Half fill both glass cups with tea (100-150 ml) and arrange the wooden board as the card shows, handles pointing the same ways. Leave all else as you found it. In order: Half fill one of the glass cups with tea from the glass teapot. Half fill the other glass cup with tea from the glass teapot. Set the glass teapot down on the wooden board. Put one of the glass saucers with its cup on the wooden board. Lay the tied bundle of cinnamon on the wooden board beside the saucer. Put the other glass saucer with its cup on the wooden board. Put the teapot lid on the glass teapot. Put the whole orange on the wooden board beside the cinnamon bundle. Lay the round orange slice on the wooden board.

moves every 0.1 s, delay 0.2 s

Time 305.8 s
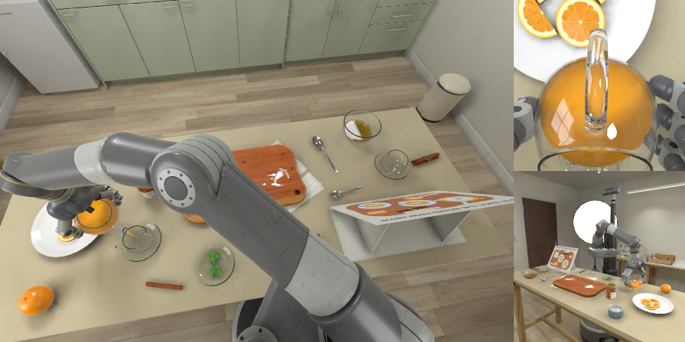C559 R375676315485599508545499589111t500430676i530556678m500564678r470559678e478576296 E528560

R501497499500500501500
hold
R501498500500500501500
Ri500480498r500478498
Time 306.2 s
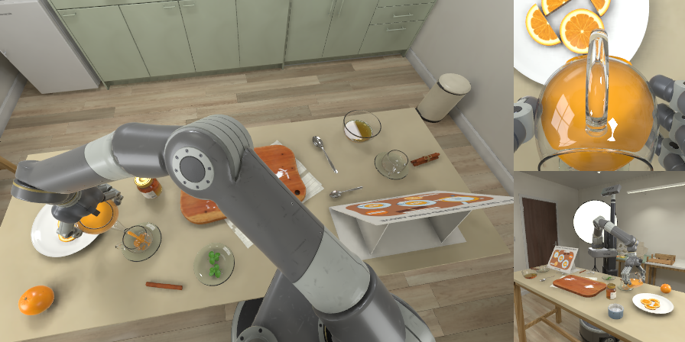C559 R376674315476596512545500589111t500430676i530556678m500565678r470559678e484570298 E528560

R501497499
hold
R501497499501500500500
R502497500501500501500
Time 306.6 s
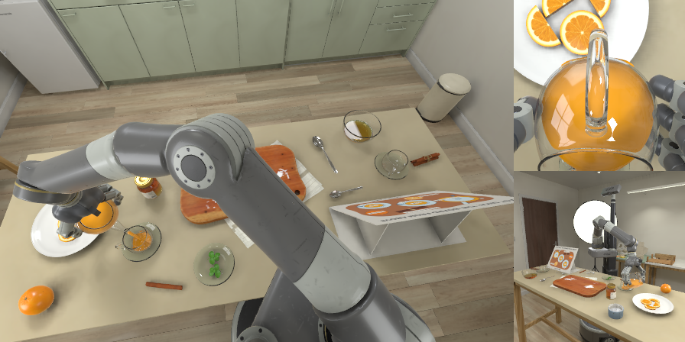C559 R375674315475596512545500589111t500430676i530556678m500564678r470559678e484570298 E528560

hold
hold
R501498499
R501498499500500501500
